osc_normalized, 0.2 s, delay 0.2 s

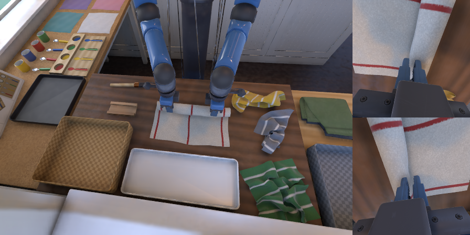R 447 -75 869, 0 0 -100, 100 -1 0, 12. L 449 124 870, 0 0 -100, -100 1 0, 10. Base. Camera 858 51 1540, -47 -12 -87, -13 99 -6

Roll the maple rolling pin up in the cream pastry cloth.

[0.023, -0.005, -0.008, 0.000, 0.000, 0.000, 0.75, 0.017, 0.006, -0.008, 0.000, 0.000, 0.000, 0.72, 0.000, 0.000, 0.000]
